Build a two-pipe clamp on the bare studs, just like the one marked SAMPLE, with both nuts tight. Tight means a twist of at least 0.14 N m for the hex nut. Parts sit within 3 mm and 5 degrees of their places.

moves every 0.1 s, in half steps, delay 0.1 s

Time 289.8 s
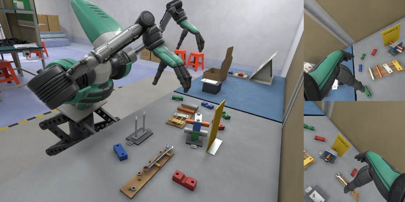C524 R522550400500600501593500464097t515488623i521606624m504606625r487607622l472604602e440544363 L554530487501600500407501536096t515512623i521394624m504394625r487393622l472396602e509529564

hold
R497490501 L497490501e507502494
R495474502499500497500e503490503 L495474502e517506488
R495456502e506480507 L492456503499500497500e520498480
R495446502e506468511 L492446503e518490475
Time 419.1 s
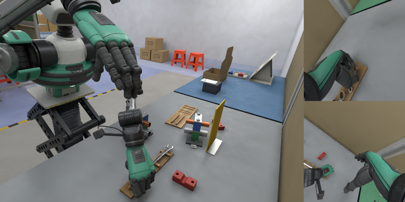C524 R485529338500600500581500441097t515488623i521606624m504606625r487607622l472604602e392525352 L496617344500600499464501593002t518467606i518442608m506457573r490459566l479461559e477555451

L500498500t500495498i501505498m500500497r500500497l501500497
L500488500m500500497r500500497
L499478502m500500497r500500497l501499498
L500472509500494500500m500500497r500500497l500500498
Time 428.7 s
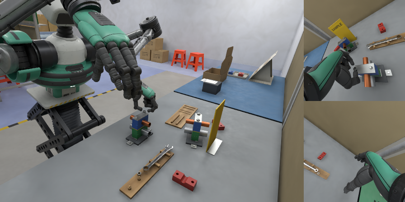C524 R485529338500600500581500441097t515488623i521606624m504606625r487607622l472604602e392525352 L500591421500600498401500513011t518471606i517435608m506456574r490460566l478461559e504509501

L495502502502390501500e475510410
L496502500502392501500e474510422
L496500498502404501500
L496500498502424501500
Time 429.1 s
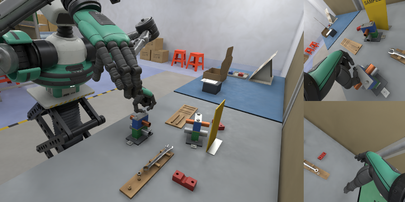C524 R485529338500600500581500441097t515488623i521606624m504606625r487607622l472604602e392525352 L500591421501600499428500431011t518471606i517435608m506456574r490460566l478461559e499512480

L498500499502456501500
L497500501
L497498501499498502500
hold
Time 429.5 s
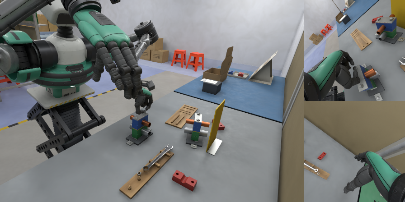C524 R485529338500600500581500441097t515488623i521606624m504606625r487607622l472604602e392525352 L499591421500600500443500418011t518471606i517435608m506456574r490460566l478461559e498514477

Lt500498500i500502500
L502500501t500495500i501505500
L502500501498502499500
L501500503498504499500i501505500
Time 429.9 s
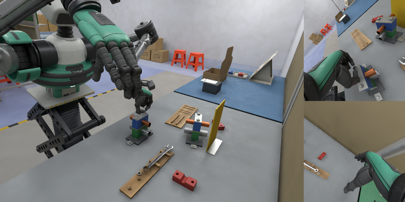C524 R485529338500600500581500441097t515488623i521606624m504606625r487607622l472604602e392525352 L499591421500600499442499418005t518467606i518439608m506456574r490460566l478461559e498514478

L499498502500506500500i500505500
L500498500500512500500t500499500i500505500
L500500500500520500500t500503500i501505500e497488503
L500500500500538500500t500499499i501503498r500500499
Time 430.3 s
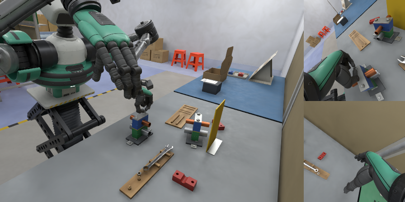C524 R485529338500600500581500441097t515488623i521606624m504606625r487607622l472604602e392525352 L500591421500600499435499424002t518467606i518443609m506456574r490460566l478461559e498513479

L500500500500556500500t500498498i500503497m500500498r500500498l501499498
L500502500500576500500t500497499m500500497r500500497
L502500501500594500500t500496499i501505498m500500497r500500497l501500497e512478556
L502500501500604500500i501506498m500500497r500500497l500500498
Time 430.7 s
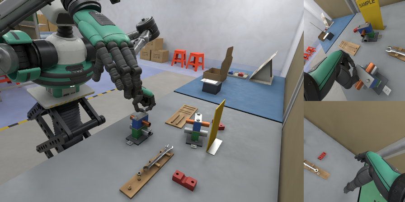C524 R485529338500600500581500441097t515488623i521606624m504606625r487607622l472604602e392525352 L500591421500600499408499461002t517466606i518442607m506456572r490460564l479460557e500510484

L503500499500610500500t501495498m500500497r500500497l500500498e519486590
L503500499500612500500t501494497i501507497m500500497l500499498
L501500498500612500500t501493496i502508496m500500497r500499498l500499498e517510604
L500502500500610500500t501492496m500500497r500499498l500499498
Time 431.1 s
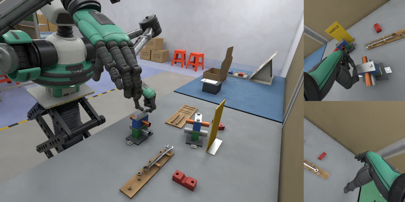C524 R485529338500600500581500441097t515488623i521606624m504606625r487607622l472604602e392525352 L501591421500600500414500551002t517466606i519443608m507456567r490460560l479460554e504508509

L500502500500606500500i502509496r500499498l500499498e506522588
L500500500500592500500t501491495i501510495m500499498r500499498
L498500499499578502500e499510537
L498502499499570502500m500499498r499499498l500500499
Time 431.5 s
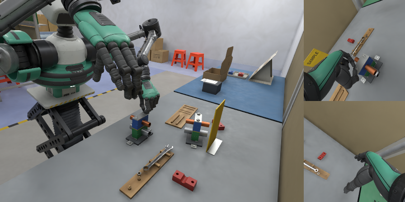C524 R485529338500600500581500441097t515488623i521606624m504606625r487607622l472604602e392525352 L501591420500600500468500595002t517466606i519443608m507455565r490458558l478459552e505511522

L500500500499566502500e512542523
L500500500500566500500e521576521
L500502500500568500500e520584509
L500502500500572500500e518586495
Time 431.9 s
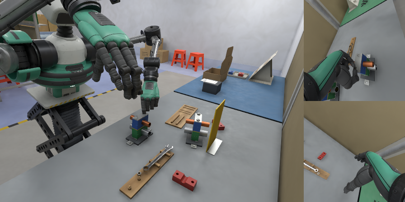C524 R485529338500600500581500441097t515488623i521606624m504606625r487607622l472604602e392525352 L501590420500600500517500598002t517466607i519443608m507455563r490458557l478459552e508524526

L500502500500584500500
L500502500500598500500
L500502500500608500500
L500502500500612500500
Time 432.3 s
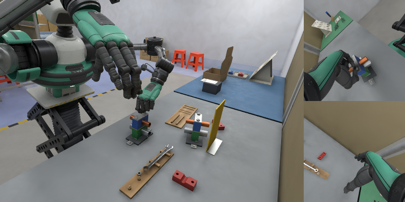C524 R485529338500600500581500441097t515488623i521606624m504606625r487607622l472604602e392525352 L500590420500600500570500572002t517466606i519443608m507455563r490458557l478459552e510534520

L498502499500612500500e497514400
L498502499500612500500
L497502501501614498500e481492397
L499502502501614498500
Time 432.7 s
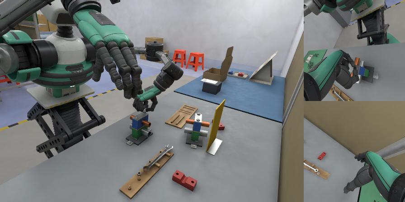C524 R485529338500600500581500441097t515488623i521606624m504606625r487607622l472604602e392525352 L500591420500600498600500496002t517466606i519443608m507455563r490458557l478459552e510538499

L499502502503614497500e471484410
L499502502502610496500e470464425
L500502500501594498500e472454446
L500502500503574499500
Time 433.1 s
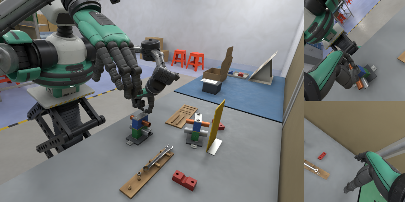C524 R485529338500600500581500441097t515488623i521606624m504606625r487607622l472604602e392525352 L499591420499600498559499419002t518466606i519443608m507455563r490458557l478459552e504531479

L500502500502544496500
Le495490491
hold
hold
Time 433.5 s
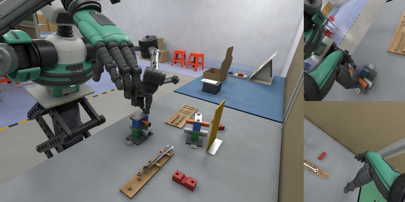C524 R485529338500600500581500441097t515488623i521606624m504606625r487607622l472604602e392525352 L499591420500600499542499409002t518466606i519443608m507455563r490458557l478459552e502529477

L501502498501498498500t501492496i501507497r500499499
L501502498501494498500t500497499i500503499r500500499
L501502498501486498500t500501500i500499500r500501500
L501502498501472498500t500502500r500500501
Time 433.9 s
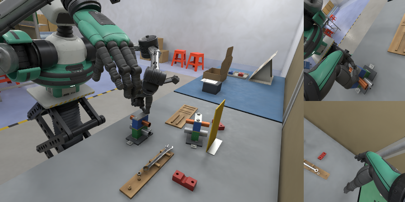C524 R485529338500600500581500441097t515488623i521606624m504606625r487607622l472604602e392525352 L499591420500600499547499412003t518466606i518443608m507455563r490458556l478459551e502530477

L502500496501448498500t500503500i500498500
L502498496501426498500t500503500i500497500e514504528
L503500499500408500500t500505500i499493500m500501502r500501501l500501501
L504500500500396500500t500503500i499493500m500501505r500500503l500501504e527502567
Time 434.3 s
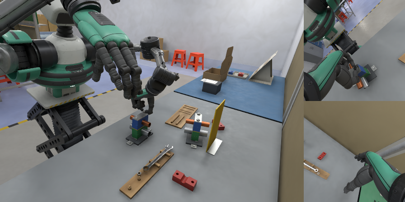C524 R485529338500600500581500441097t515488623i521606624m504606625r487607622l472604602e392525352 L499591419501600499585499447009t518470606i518438608m507455564r490458557l478459552e506532484

L504498502500392500500t500501500i499496500m500500506r500500504l500501503
L504496502500390500500m500500506r500501503l501502503e523492594
L504498502499390502500m500500505r500500502l501502503
L504498502500390500500m500501504r500500502l501501503e508484604
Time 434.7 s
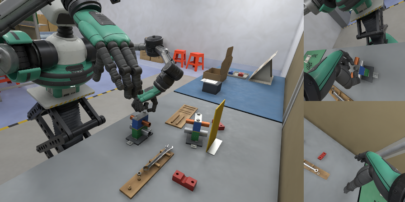C524 R485529338500600500581500441097t515488623i521606624m504606625r487607622l472604602e392525352 L500591419500600500597500526011t518471606i517434608m507456571r490459561l478461556e510531503

L501498503500390500500r500500502
L501498503498392499500r500500502l501500502e492466586
L501500503498400499500m500500501r500500502
Re500498500 L499498502498408499500l500499501e481442546
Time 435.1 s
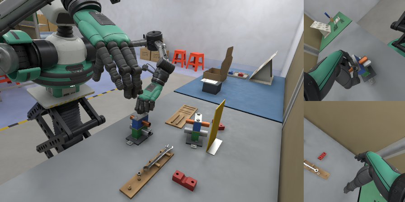C524 R485529338500600500581500441097t515488623i521606624m504606625r487607622l472604602e392525352 L501591420500600500549500587011t518471606i517434608m507457574r490459564l479462559e509524521

L499498502498420499500r500501501e475422522
L499496502498434499500r500501501
L499498502500442500500e474432488
L499500502502444501500e482456485
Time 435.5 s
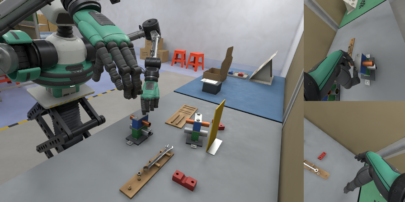C524 R485529338500600500581500441097t515488623i521606624m504606625r487607622l472604602e392525352 L501591420500600499504501600011t518471606i517434608m507457574r490459565l479461559e505512523

L499500502502438501500e496490494
L499500502500432500500e512524499
L502498501498428499500e519540493
L502498501498416499500
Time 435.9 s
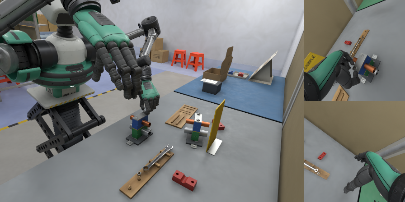C524 R485529338500600500581500441097t515488623i521606624m504606625r487607622l472604602e392525352 L501591421500600499452500588011t518471606i517434608m507457574r490460566l479461559e505511521

L499500502500402500500
L498498499500392500500
L496500498500390500500
L496500500502390501500e483494391
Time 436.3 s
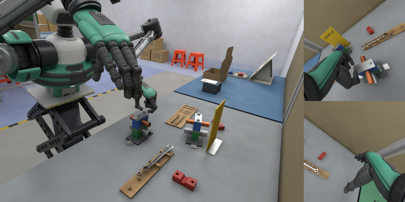C524 R485529338500600500581500441097t515488623i521606624m504606625r487607622l472604602e392525352 L501591421499600498404500529011t518471606i517434608m507457574r490460566l479461559e505511504

L495500502502390501500
L496500500502390501500e475506405
L496502500504390502500e473508415
L496502500504400502500
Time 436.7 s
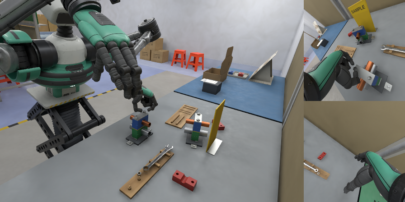C524 R485529338500600500581500441097t515488623i521606624m504606625r487607622l472604602e392525352 L500591421500600498414499449011t518471606i517434608m507457574r490460566l479461559e501512484

L496500500502418501500
L497500501500446500500
L498500499500478500500
hold
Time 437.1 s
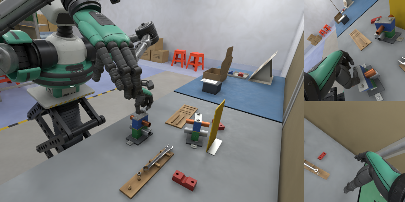C524 R485529338500600500581500441097t515488623i521606624m504606625r487607622l472604602e392525352 L500591421501600499443499418011t518471606i517434608m507457574r490460566l479461559e499515478

hold
Li500501500
Lt500495500i501505500
Li501505500
L499498502500502500500i501505500
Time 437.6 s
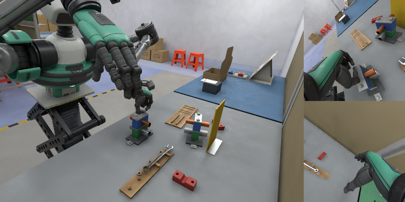C524 R485529338500600500581500441097t515488623i521606624m504606625r487607622l472604602e392525352 L499591421500600499442499418007t518469606i518437608m507457574r490460566l479461559e499515478

L499498502500506500500i501505500
L500500500500514500500t500499500i500505500
L500500500500522500500t500498500i500505500
L500500500499540502500t500497500i500500499e502484516
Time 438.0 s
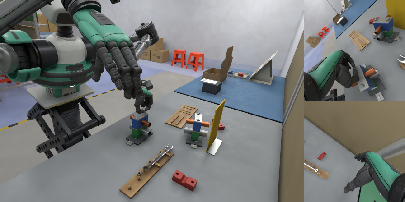C524 R485529338500600500581500441097t515488623i521606624m504606625r487607622l472604602e392525352 L500591421500600499434500425002t518466607i518442609m507457574r490460566l479461559e499515479

L500500500499558502500t500500499i501503498
L502500501500578500500t500498498i501505497m500500498r500500499l500500499
L504500502500594500500m500500497r500500497l500500498e513478559
L503500499500606500500t501497498m500500497l500500497
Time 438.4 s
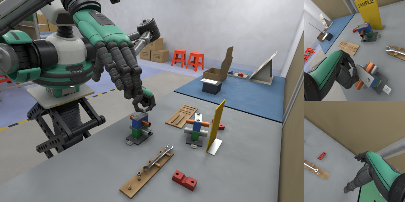C524 R485529338500600500581500441097t515488623i521606624m504606625r487607622l472604602e392525352 L500591421499600499404499472002t517466606i518442608m507457572r490460564l478461558e502510489

L501500498500610500500t501495498i501506498m500500497r500500497e519488590
L501500498500610500500m500500497r500499497l501499498
L501500498500610500500t501494497i501507497m500500497l501499498e515510603
L500500500498610499500t501493497m500500497r500499498l501499498
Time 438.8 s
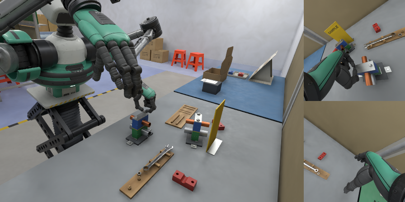C524 R485529338500600500581500441097t515488623i521606624m504606625r487607622l472604602e392525352 L501591421499600500415499552002t517466606i518443608m507456569r490459561l479460555e505510509

L500500500498606499500e502518587
L500500500500592500500t502492496i502508496m500499498r500499498l500499498
L500502500500578500500t502491495i502509495m500499498r500499498
L500502500499572502500
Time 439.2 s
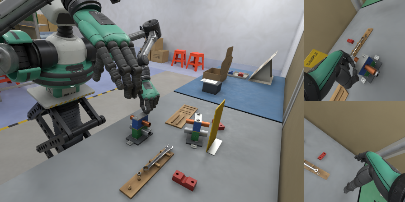C524 R485529338500600500581500441097t515488623i521606624m504606625r487607622l472604602e392525352 L501591420501600500469500595002t517466607i519443608m507456566r490458558l479459553e505513523

L498500499499568502500t501490495i501510495m500499498r499499498l500500498e508532517
L498500499500566500500e518566513
L500500500500568500500e519582506
L500502500500576500500e518586490
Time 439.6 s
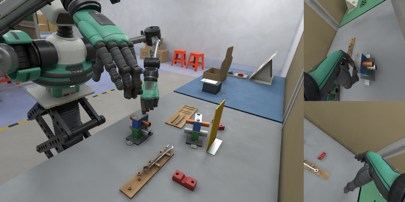C524 R485529338500600500581500441097t515488623i521606624m504606625r487607622l472604602e392525352 L501591420500600500520500598002t517466607i518443608m507455564r489457557l478459551e508525526

L500502500500588500500e515578467
L500502500500600500500
L498502499500608500500
L498502499500612500500
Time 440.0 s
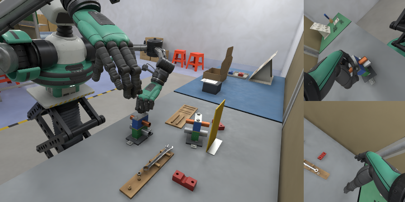C524 R485529338500600500581500441097t515488623i521606624m504606625r487607622l472604602e392525352 L500591420501600499580500561002t517466607i518443609m507455564r489457557l478459551e511538515

L498502499502612501500e496508393
L497502501503612499500
L497502501501614498500e481488397
L497502501501614498500
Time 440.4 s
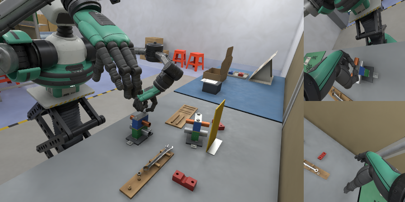C524 R485529338500600500581500441097t515488623i521606624m504606625r487607622l472604602e392525352 L500591420500600498598500481002t517466607i518443608m507455564r489457557l478459551e509538493

L497502501501614498500e472480417
L497502501501608498500e469456427
L499502502502592496500e474454446
L500502500502568496500
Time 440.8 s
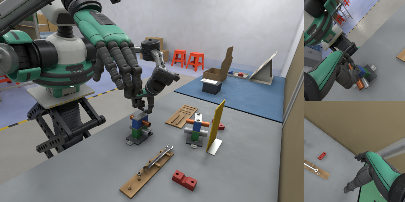C524 R485529338500600500581500441097t515488623i521606624m504606625r487607622l472604602e392525352 L499591420500600498556498417002t517466607i518443608m507455564r489457557l478459551e504531479

L500502500503536499500t502489494m500500499r500500499
hold
hold
hold
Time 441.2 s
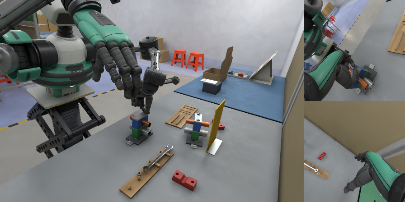C524 R485529338500600500581500441097t515488623i521606624m504606625r487607622l472604602e392525352 L499591420499600499542499409002t518466607i518443608m507455563r490457556l478459551e503531477

L501502498502498496500t501493496i501506497
L501502498502494496500t500498499i500502499
L501502498499486497500t500501500i500499500
L501502498499474497500t500502500i500498500e504498506
L501500498501450498500t500503500i500498500
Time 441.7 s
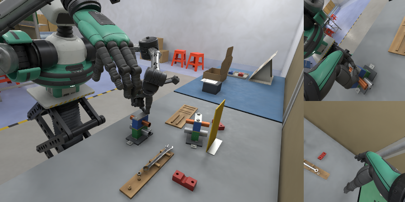C524 R485529338500600500581500441097t515488623i521606624m504606625r487607622l472604602e392525352 L499591420500600498549499413003t518466606i518442608m507455563r490457556l478459551e503531478

L501498498500426500500t500503500i500497500
L503498499500406500500t500505501i499493500m500501503r500501502l500501501e522504549
L504498500500396500500t500503500i499494500m500501506r501503503l501503503
L504498500500392500500m500500506r500502506l501502505e525498580
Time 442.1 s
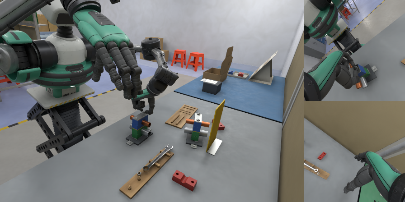C524 R485529338500600500581500441097t515488623i521606624m504606625r487607622l472604602e392525352 L499591419501600499589499455010t518471607i518436608m507455565r490458557l478459552e507532488

L502498501499390502500m500500506r500501504
L504498502499390502500m499501505r500500503l500500502e517490604
L504498502500390500500m499501504r500500502l500500502
L503498503500390500500r500500502e500478597
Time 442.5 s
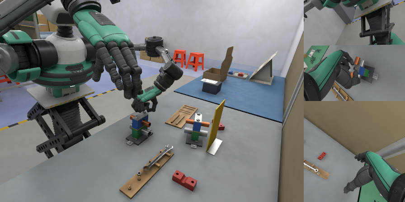C524 R485529338500600500581500441097t515488623i521606624m504606625r487607622l472604602e392525352 L500591420500600500594500535011t518472606i517434608m506456572r490460562l478461556e511531508

L503498503498392499500m500500501r500500502l501500502
L501498503498400499500r500500502l501500502e487460573
Re500498500 L499498502498408499500i500501500r500500502e481444546
L500498500498418499500e478426521
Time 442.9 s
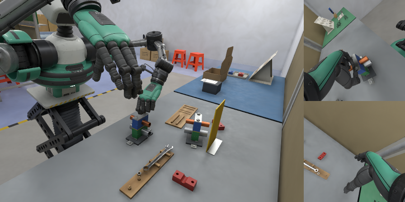C524 R485529338500600500581500441097t515488623i521606624m504606625r487607622l472604602e392525352 L501591420500600500542500591011t518472606i517434608m506457574r490460565l479461559e508522523

L499498502500428500500
L499498502500436500500e480442495
L498500504500438500500e490474498
L501500503500432500500e503510497
